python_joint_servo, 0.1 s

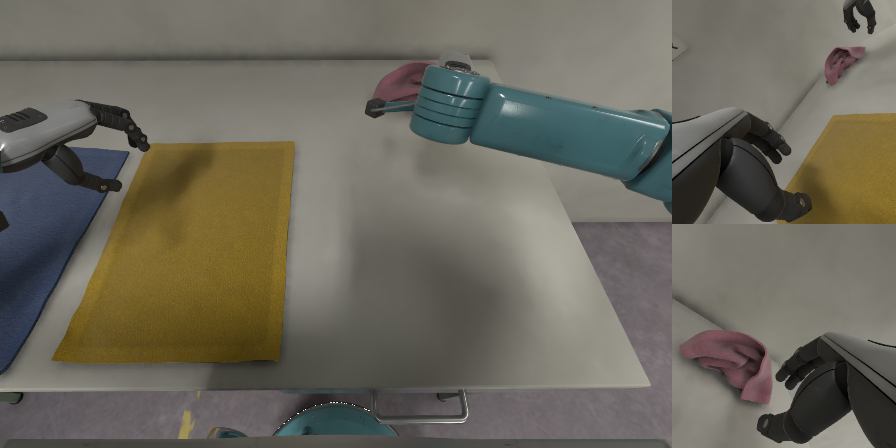R joints 86 32 -82 106 12 -97 91, 638 -177 914, 41 -17 -89, 81 -37 45, 43, tips 15 18 124, 21 76 126, 4 76 125. L joints 68 92 -62 135 57 -33 35, 480 289 938, 31 -14 -94, -85 40 -34, 50, tips 15 -15 124, 21 -79 125, 4 -80 126. Torso joints 212. Base. Head 0 57. Camera 179 0 1252, 54 0 -84, 0 -100 0
right.servo_j([1.495, 0.560, -1.437, 1.853, 0.215, -1.692, 1.594])
right.gripper.move(0.043)
right.move_thumb(0.015, 0.018, 0.124)
right.move_index(0.021, 0.076, 0.126)
right.move_middle(0.004, 0.076, 0.125)
left.servo_j([1.185, 1.603, -1.077, 2.359, 0.991, -0.574, 0.618])
left.gripper.move(0.050)
left.move_thumb(0.015, -0.015, 0.124)
left.move_index(0.021, -0.079, 0.125)
left.move_middle(0.004, -0.080, 0.126)
torso.move(0.212)
base.move(0.000, 0.000, 0.000)
head.move(0.000, 0.998)

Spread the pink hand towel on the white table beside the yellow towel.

right.servo_j([1.501, 0.517, -1.403, 1.732, 0.277, -1.690, 1.593])
right.gripper.move(0.040)
right.move_thumb(0.015, 0.021, 0.124)
right.move_index(0.021, 0.073, 0.125)
right.move_middle(0.004, 0.075, 0.125)
left.servo_j([1.184, 1.602, -1.078, 2.357, 0.990, -0.572, 0.618])
left.move_middle(0.004, -0.080, 0.125)
